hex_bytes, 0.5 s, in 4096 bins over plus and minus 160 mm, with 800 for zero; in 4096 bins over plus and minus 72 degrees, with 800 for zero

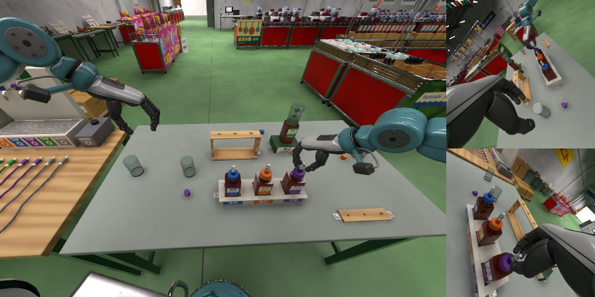R 254 369 299, 0 100 0, -63 0 78, 15, tips 15 30 124, 24 61 126, 7 60 126. L -227 248 335, 0 100 0, -92 0 -39, 44, tips 15 -17 124, 24 -77 125, 7 -76 125. Base. Head 12 45. Camera 1341, 0 70 71, 100 0 0

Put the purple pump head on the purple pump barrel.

800800740800800800C517FF80E7FE8007F48008007F38018427C98B38008007F2A3E7FF7C18008008418038028497FD800800800800800
